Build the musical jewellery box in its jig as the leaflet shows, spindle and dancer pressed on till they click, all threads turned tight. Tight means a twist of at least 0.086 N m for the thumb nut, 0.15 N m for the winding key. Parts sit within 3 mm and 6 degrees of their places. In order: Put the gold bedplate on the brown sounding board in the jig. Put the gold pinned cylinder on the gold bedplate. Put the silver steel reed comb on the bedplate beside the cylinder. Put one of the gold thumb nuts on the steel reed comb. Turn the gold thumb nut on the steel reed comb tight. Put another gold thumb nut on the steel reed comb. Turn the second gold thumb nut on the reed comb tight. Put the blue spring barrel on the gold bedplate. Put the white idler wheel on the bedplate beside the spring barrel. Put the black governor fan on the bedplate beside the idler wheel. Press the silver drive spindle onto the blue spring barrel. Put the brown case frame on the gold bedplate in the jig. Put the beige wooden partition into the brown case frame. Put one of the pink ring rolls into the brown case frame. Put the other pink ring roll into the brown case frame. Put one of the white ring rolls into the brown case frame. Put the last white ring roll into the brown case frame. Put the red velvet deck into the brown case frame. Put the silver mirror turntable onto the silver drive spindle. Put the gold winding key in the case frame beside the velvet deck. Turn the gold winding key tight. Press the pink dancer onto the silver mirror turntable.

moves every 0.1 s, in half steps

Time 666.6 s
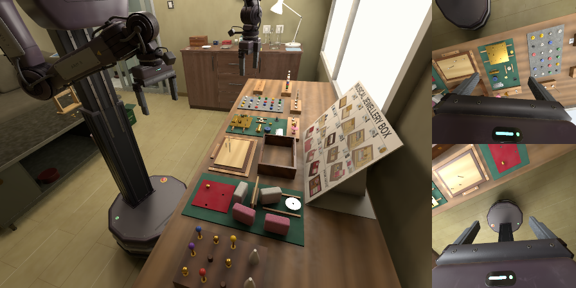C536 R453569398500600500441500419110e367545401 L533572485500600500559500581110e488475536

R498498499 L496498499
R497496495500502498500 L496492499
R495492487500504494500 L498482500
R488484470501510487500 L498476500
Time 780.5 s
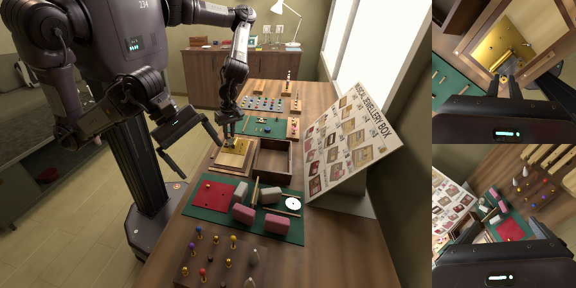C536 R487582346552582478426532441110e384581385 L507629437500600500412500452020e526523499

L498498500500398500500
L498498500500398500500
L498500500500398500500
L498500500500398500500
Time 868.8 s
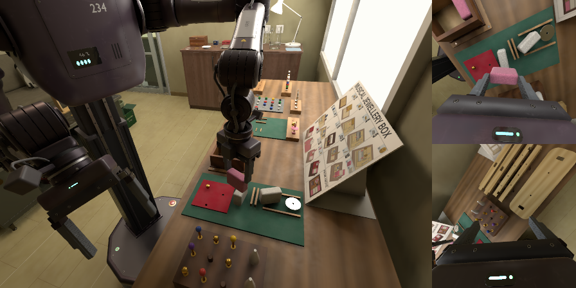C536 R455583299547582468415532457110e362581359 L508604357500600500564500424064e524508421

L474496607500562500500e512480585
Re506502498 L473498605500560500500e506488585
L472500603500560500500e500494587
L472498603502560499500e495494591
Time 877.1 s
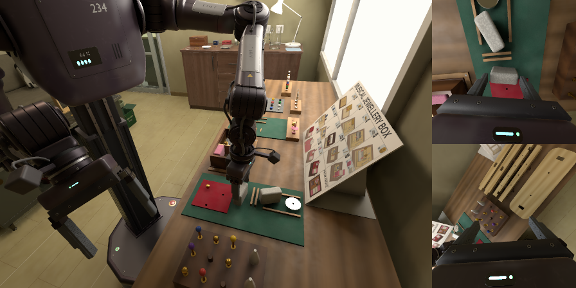C536 R455582299547582468415532457110e362581359 L512625359500600499453499412067e523517422

L498498501500500500494
L498498501500500500494
L498498501500500500494
hold
L498498501500500500494
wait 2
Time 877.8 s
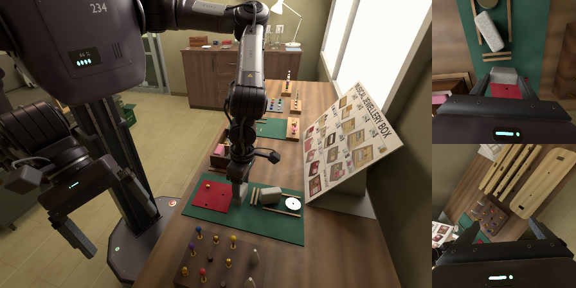C536 R455582299547582468415532457110e362581359 L512625358499600500453499412064e523517422

L499484503
L499466503
L499440509
L497422522e509456531
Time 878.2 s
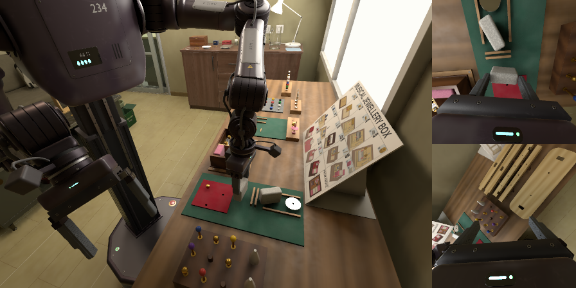C536 R455582299547583468415532457110e362581359 L512620359500600500453499412064e524514424

Re506502498 L495424546502496499500
L493438572502492499500
L493464589500490500500
L493484596500488500500
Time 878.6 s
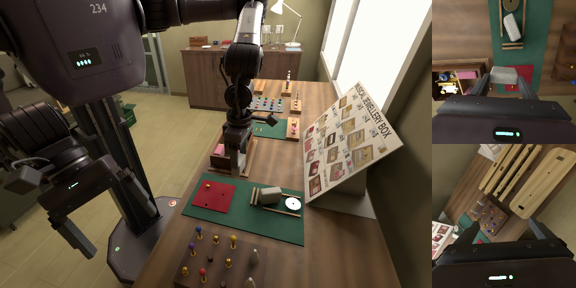C536 R455582299547582468415532457110e362581359 L512604373500600499458500409064e526507440

L491496603501488502500
L491498601500488500500
L491500590502490499500e479500586
L491502577502492499500e476500572
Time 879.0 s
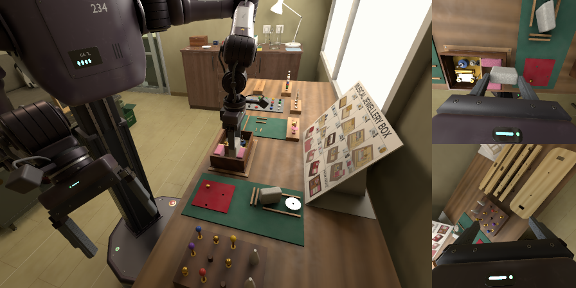C536 R455582299547582468415532457110e362581359 L510604395500600500466500406064e521507462

L495508553500494500500e482500551
L495514529
L498514511
L499514503
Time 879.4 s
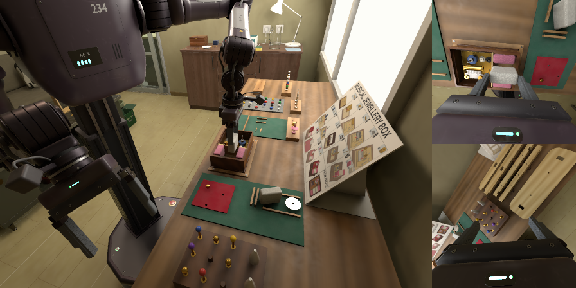C536 R455582299547583468415532457110e362581359 L510607403500600499469499405064e518508470

L498510501
L496504499
L497500499
L497500499
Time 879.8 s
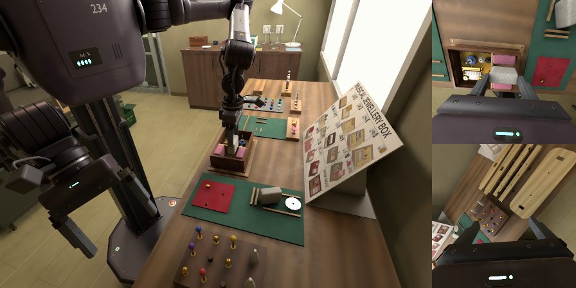C536 R455582299547582468415532457110e362581359 L510608403500600500469500405064e518508469

hold
hold
L498498501
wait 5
L496500499502498499500
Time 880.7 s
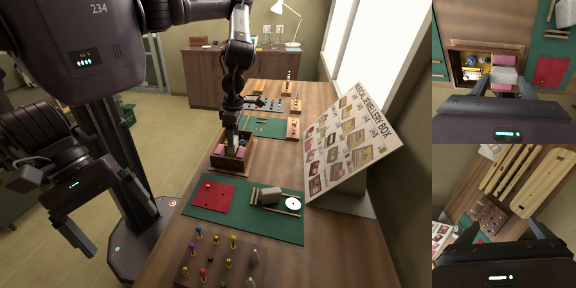C536 R455582299547582468415531457110e362581359 L510609403500600500469500405064e518508469

L496504499
L496510499
L496514499
L496518501
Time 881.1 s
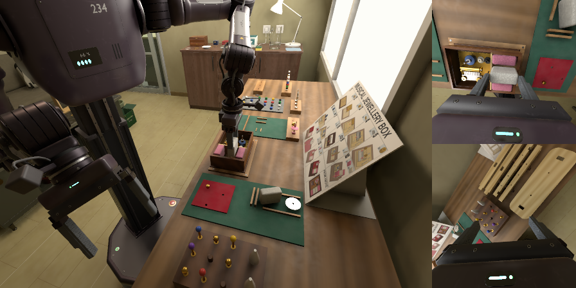C536 R455582299547583468415531457110e362581359 L509611403500600500469500405064e519509468

L498522501
L499524498
L500526500
L500530500
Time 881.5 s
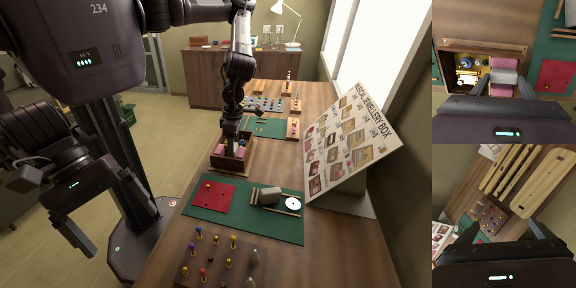C536 R455582299547583468415532457110e362581359 L510618403500600501469501405064e520511466

L498530501
L497520499
L497510499
hold
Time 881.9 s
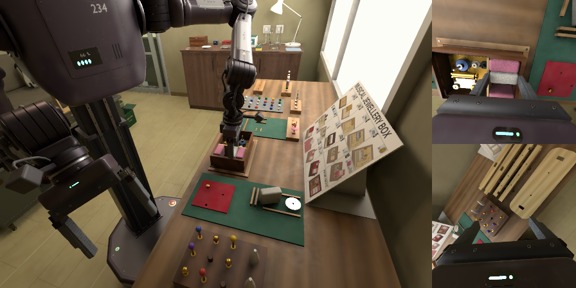C536 R455582299547583468415531457110e362581359 L510622403500600500469500405064e520513464

L496500501
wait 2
L498498501500500500510
L498498501500500500507
hold
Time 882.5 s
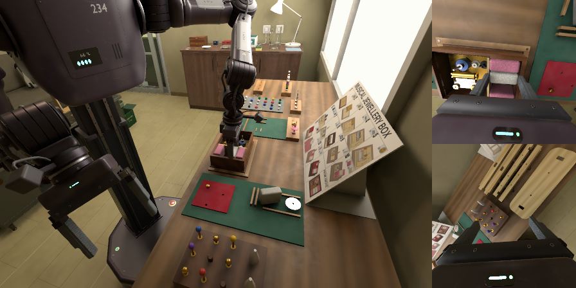C536 R455582299547583468415531457110e362581359 L509622403500600500469500405064e520513465

hold
hold
hold
L497496499
L499482498
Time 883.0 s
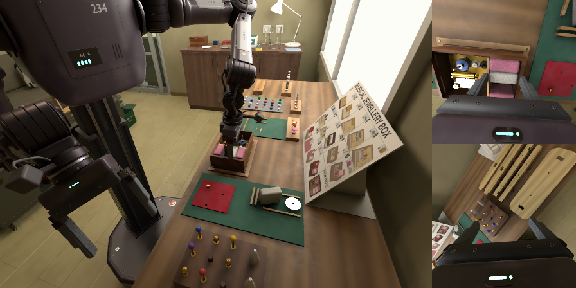C536 R455582299547583468415531457110e362581359 L509622403500600500469500405071e520513465

L502470493500504500503
L512470475500518500500
L523478452500534500500
L535488429500548500500e522490429
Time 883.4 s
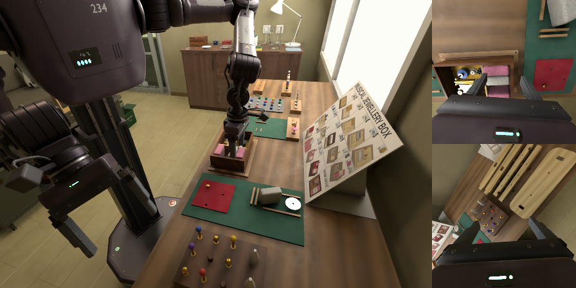C536 R455582299547582468415531457110e362581359 L514616395500600500452500412074e522511461

L543494415500558500500e522488410
L546498412500562500500
L548498411499562498500
L545498410499562498500
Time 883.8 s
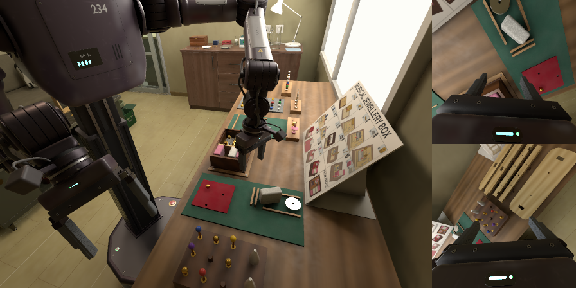C536 R455582299547583468415531457110e362581358 L525616375500600500417500444074e526509442

L546498412500562500500
L543496417500560500500
L540498425497554499500
L528508446497538499500
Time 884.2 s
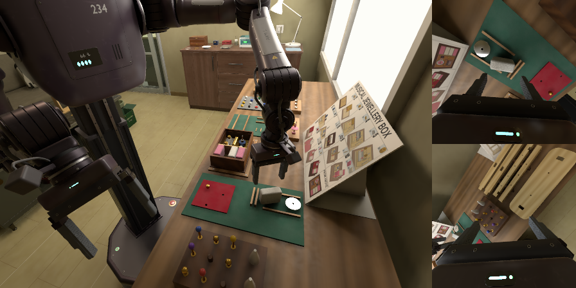C536 R455583299547583468415532457110e362581358 L534616358500600500401500483074e524509423

L515516469500522500500
L506518487500510500500
L500514500
L499508503499500498500
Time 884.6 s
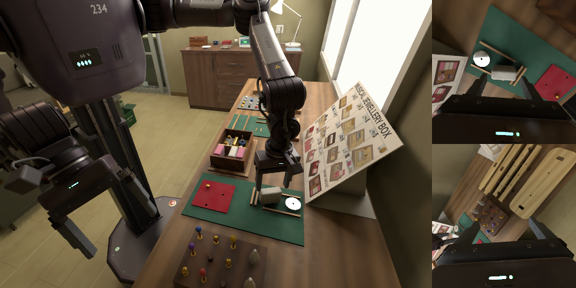C536 R455582299547582468415532457110e362581359 L536620355500600500401500490074e523511417

L499502503
hold
L498500501
hold
hold
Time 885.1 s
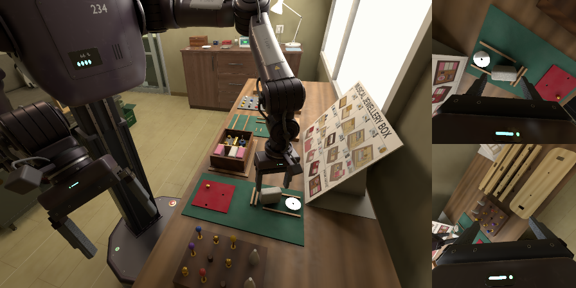C536 R455582299547583468415532457110e362581359 L536620355500600500401500490074e523511417

L499508503
L498516505500498500500
L497518503
L498516501
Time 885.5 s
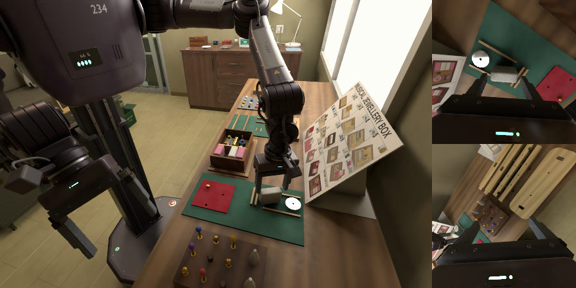C536 R455582299547582468415532457110e362581359 L535623355500600500401500489074e522513416

hold
L498502501
L498498501500500500494
hold
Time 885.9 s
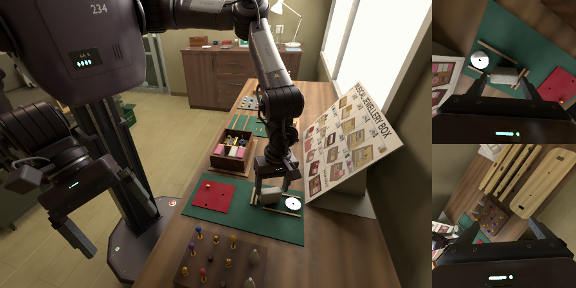C536 R455582299547582468415532457110e362581359 L536625355500600500401500489074e522514416

hold
hold
L498498501500500500494
hold
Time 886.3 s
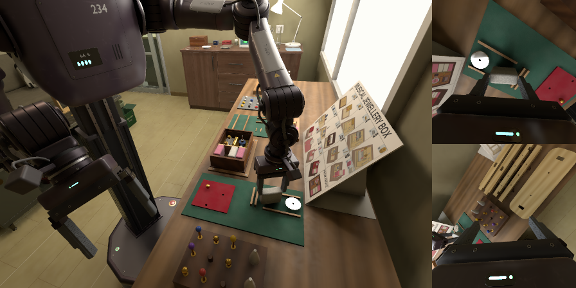C536 R455582299547583468415532457110e362581359 L536625355500600500401500489064e522514416

L497500503500500500494
hold
L496498501500500500494
L498498501
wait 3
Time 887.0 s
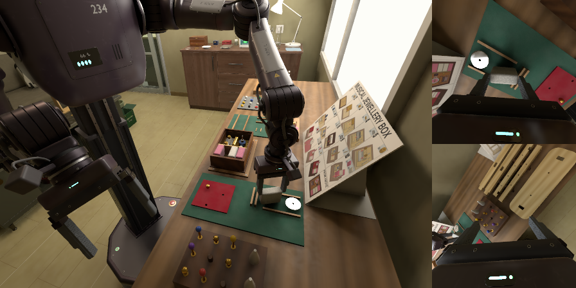C536 R455582299547583468415532457110e362581359 L536625355500600500401500489064e522514416

L498482501e499486498
L497460503
L491432511
L483416525500496500500
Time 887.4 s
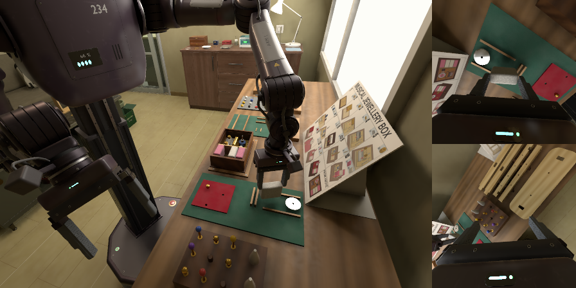C536 R455583299547583468415532457110e362581359 L535617356500600500401500489064e523508419

L472424541500476500500
L462446560500456500500
L450470575500444500500
L443486585501438502500e502498578
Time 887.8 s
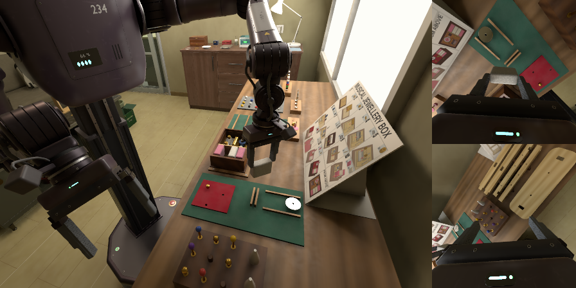C536 R455582299547582468415532457110e362581359 L527604368501600499408500461064e525503436

Re504498499 L439496591501438502500e497504582
L438498589500440500500
L437500592502440499500
L440498589501442502500
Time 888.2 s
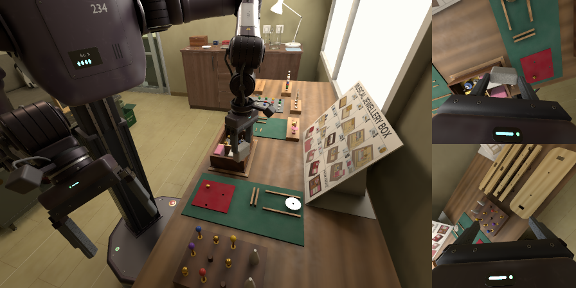C536 R455582299547582468415532457110e362581359 L514604389501600500436500423064e523505455

L445500580501446502500
L452500568500454500500
L464506549502468499500
L478512529502480499500
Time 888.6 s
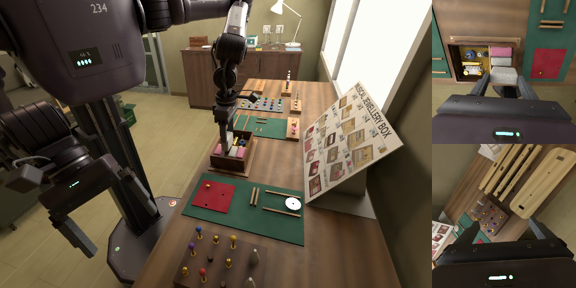C536 R455582299547582468415532457110e362581359 L504604403500600499463500407064e518507470

L489514512
L495516504
L498512501500500500500
L497506499
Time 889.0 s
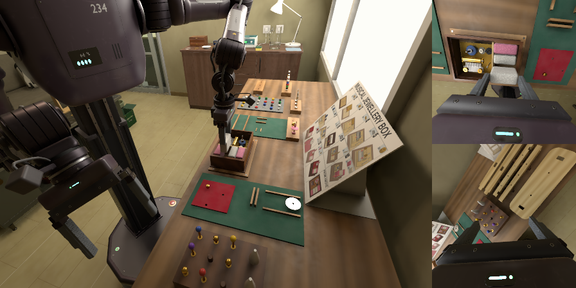C536 R455582299547583468415532457110e362581359 L503607405500600500469500405064e518509470

L497502499
hold
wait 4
L498500501
L498504501
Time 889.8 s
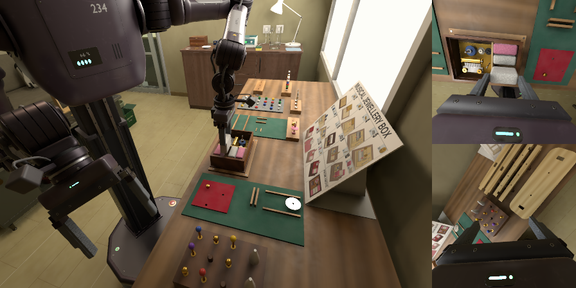C536 R455582299547583468415531457110e362581359 L503608405500600500469500405064e518509470

L498508501
L499510498e506498492
L499512498e506498492
L498516501e504502492
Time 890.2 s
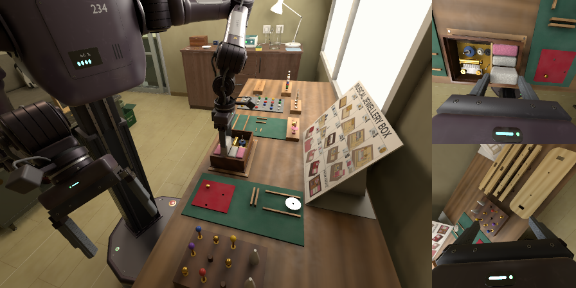C536 R455582299547583468415531457110e362581359 L503610405500600500469500405064e519509469

L496520501
L498522501
L497524499
L497524499
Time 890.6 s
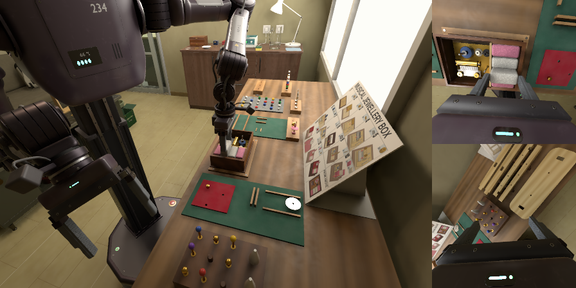C536 R455582299547582468415531457110e362581359 L503616405500600500469500405064e519511467

L498524501
L496524501
L496518499
L498508501
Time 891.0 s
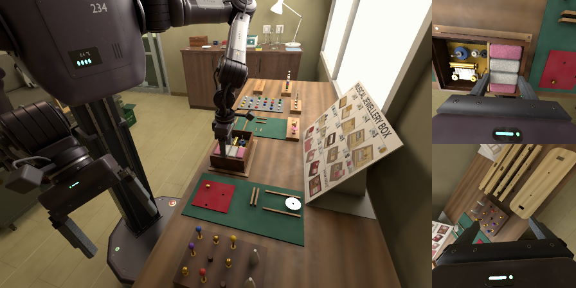C536 R455582299547583468415531457110e362581359 L503621405500600500469500405064e520513465

L500502500
hold
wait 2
L496498499500500500510
L496498499500500500507
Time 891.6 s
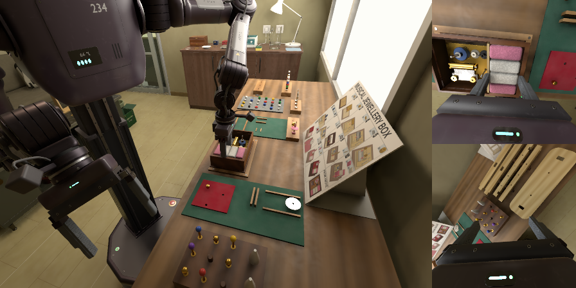C536 R455582299547583468415531457110e362581359 L503622405500600500469500405064e520513465

L498498501
hold
L497490499
L496478495
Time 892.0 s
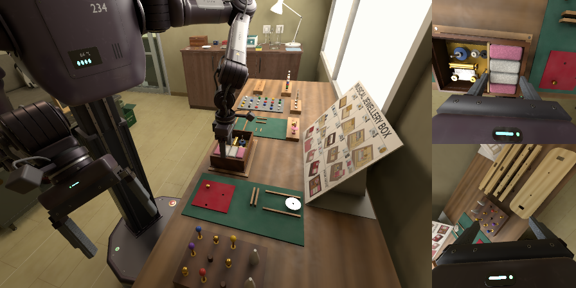C536 R455582299547583468415531457110e362581359 L503621405500600500469500405071e520512466

L490474482500488500500
L478484461500468500500
L466494438500450500460
L458500421500438500460e523516401
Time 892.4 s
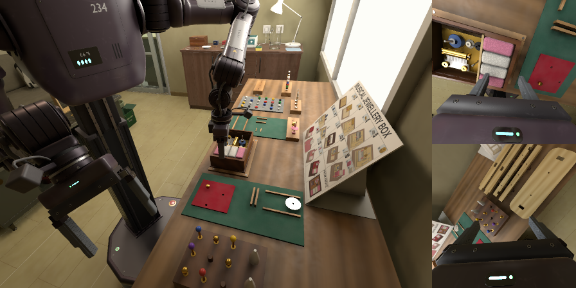C536 R455582299547582468415531457110e362581359 L500618399500600500485500401064e523513457

L455502412500432500467e519514390
L452500411500428500500
L457504418500430500500
L461512431500434500500
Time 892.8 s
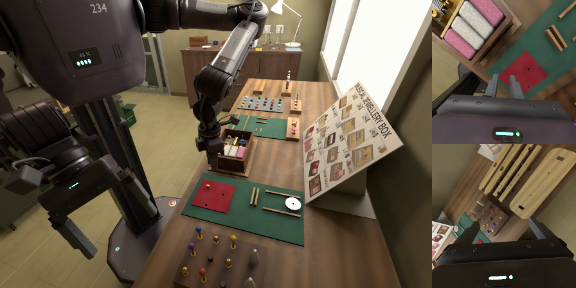C536 R455583299547583468415532457110e362581359 L489619377500600500542500409024e525518434

L472526449500452500500
L483544470500478500500
L493544486
L497528497
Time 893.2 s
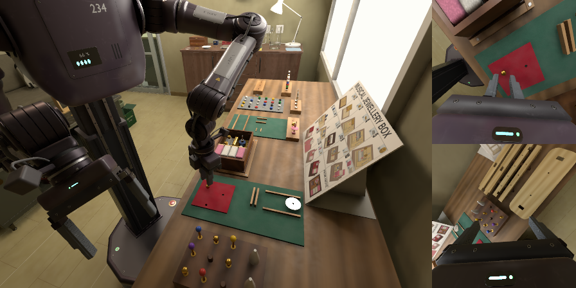C536 R455582299547583468415532457110e362581359 L485627369500600501561501421024e522525424

L498514501497500499500
L499506503
hold
hold
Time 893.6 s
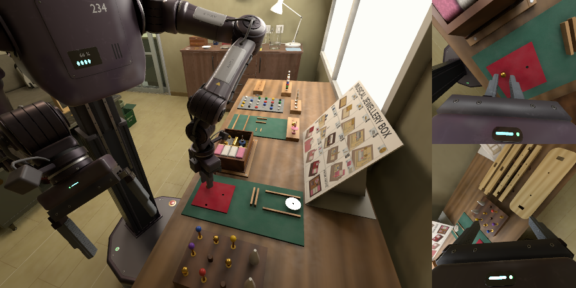C536 R455582299547583468415532457110e362581359 L485629369500600500561500421024e522526424

hold
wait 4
L501510502
L501522504
L499526503
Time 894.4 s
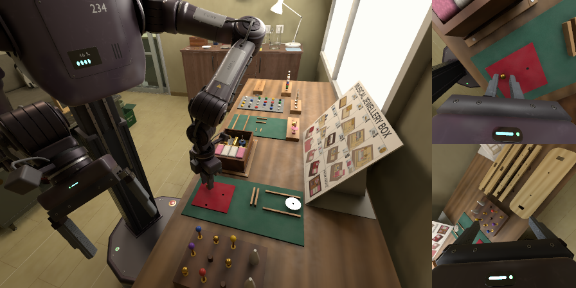C536 R455582299547582468415532457110e362581359 L485631370500600500561500421024e522527424

L497522503
L498510501500500500500
L498502501
hold
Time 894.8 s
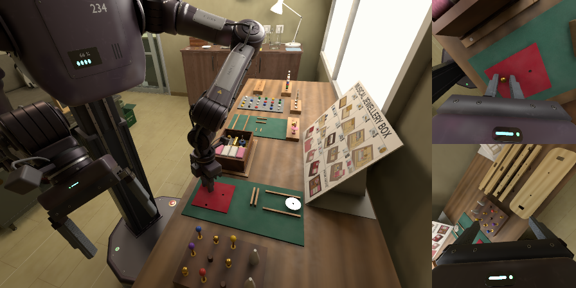C536 R455582299547582468415532457110e362581359 L485635370500600500561500421024e521529424

L498498501500500500476
hold
hold
hold
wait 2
